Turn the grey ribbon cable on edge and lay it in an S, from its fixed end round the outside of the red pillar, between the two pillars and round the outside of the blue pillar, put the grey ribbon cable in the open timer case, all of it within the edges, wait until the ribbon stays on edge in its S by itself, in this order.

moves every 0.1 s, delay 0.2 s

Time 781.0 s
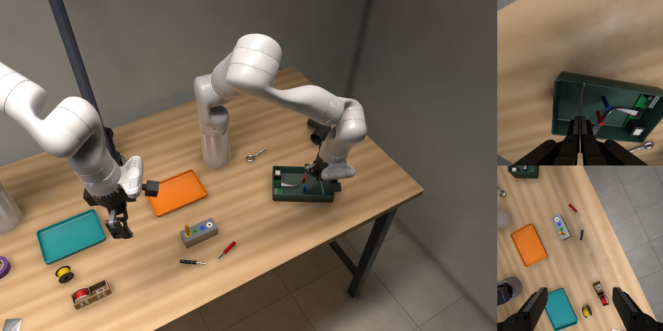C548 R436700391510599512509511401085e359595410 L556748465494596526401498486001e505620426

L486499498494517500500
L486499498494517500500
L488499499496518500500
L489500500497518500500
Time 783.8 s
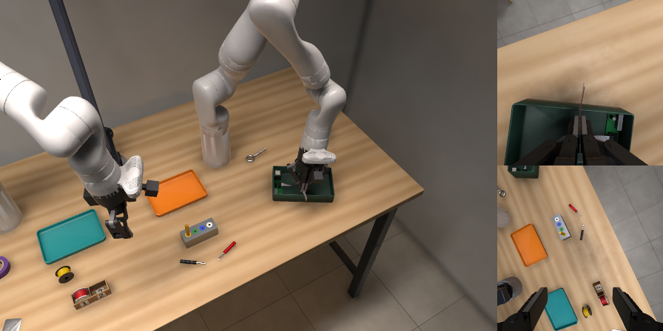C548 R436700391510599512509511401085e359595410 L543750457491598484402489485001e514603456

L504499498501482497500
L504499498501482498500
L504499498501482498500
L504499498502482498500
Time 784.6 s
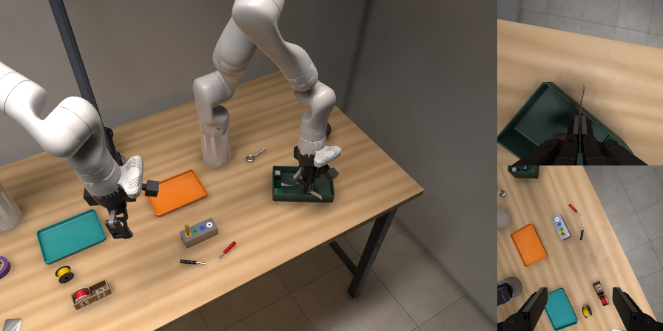C548 R436700391510599512509511401085e359595410 L547749456505599487425495434001e506602452

L504502504503482500500
L504502505503482500500
L504502505503483501500
L504503505503484502500
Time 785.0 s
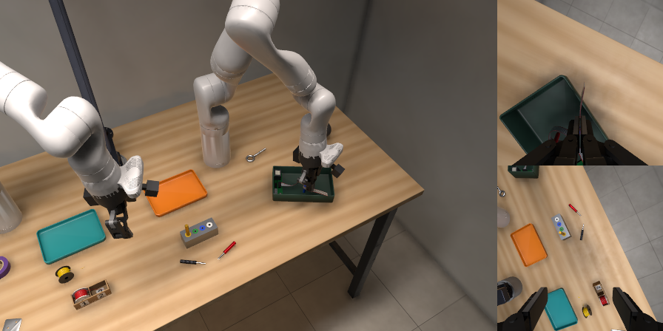C548 R436700391510599512509511401085e359595410 L548750457507600493446498416001e503604446

L503505504502485505500
L502507504501487507500
L501508503500490509500
L500509502499492511500e526519489
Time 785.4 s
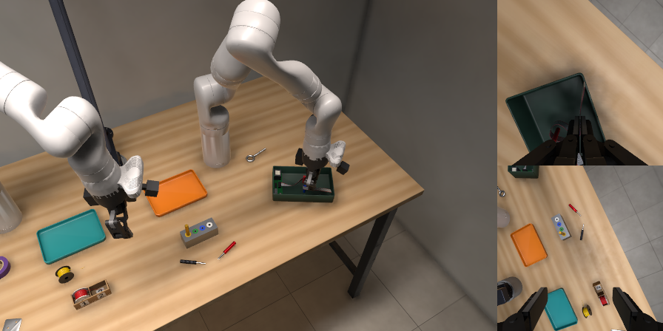C548 R436700391510599512509511401085e359595410 L550752459503600498468499405001e504609438

L499509502499494511500
L500508502498494509500
L500506501498495507500
L500504501499497505500
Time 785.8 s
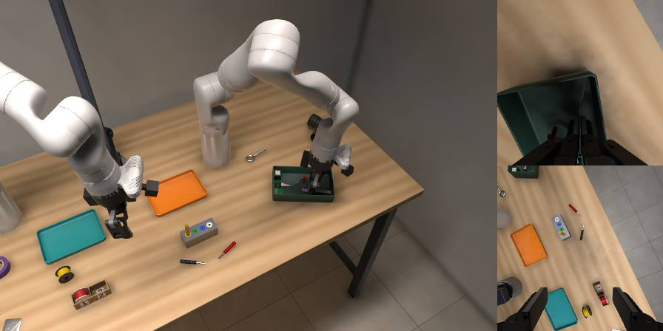C548 R436700391510599512509511401085e359595410 L550755460488599496480494402001e514617434

hold
hold
hold
L500500500499500500513
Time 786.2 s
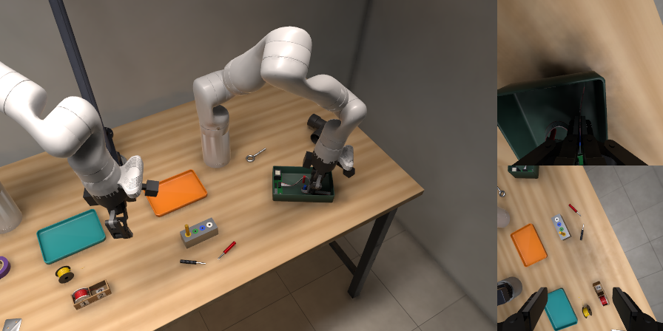C548 R436700391510599512509511401085e359595410 L550757460482598494484491402001e520621434

hold
hold
hold
hold
L500500499500504500500
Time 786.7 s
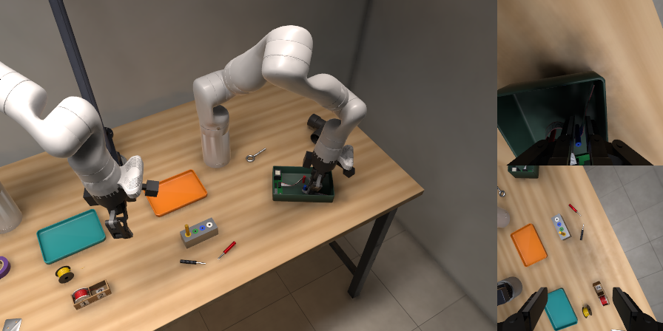C548 R436700391510599512509511401085e359595410 L550757460482598493484490402015e521620435

L500500499500507500500
L500500498500510500500
L500500497500512500500
L499500497500511500500
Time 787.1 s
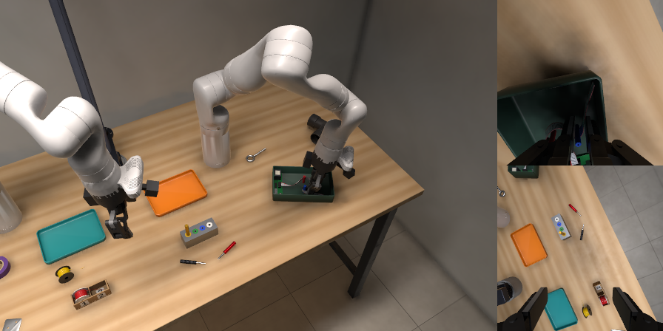C548 R436700391510599512509511401085e359595410 L550757460482598494479490403015e521620435

L499499498500508500500
L500498499501505500500
L501496500
L501492500500500500500
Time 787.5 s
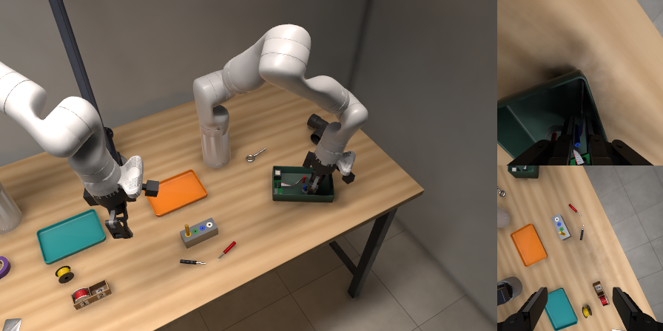C548 R436700391510599512509511401085e359595410 L549757459481598497464490407015e519620435

L502488500
L501486500e491494502
L501483499500500500507
L501478499
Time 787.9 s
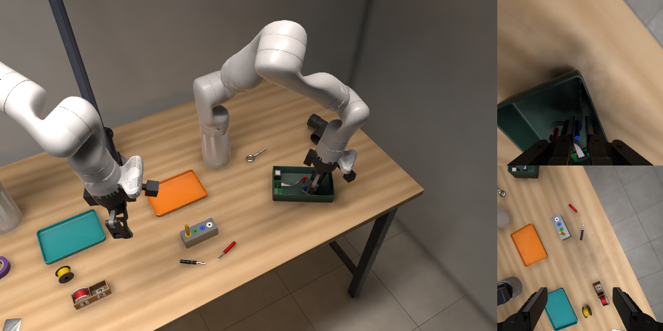C548 R436700391510599512509511401085e359595410 L550753459481598498463491408015e517618435

L501473500500500500527
L500467500
L500462500500500500529e478483512
L500461500
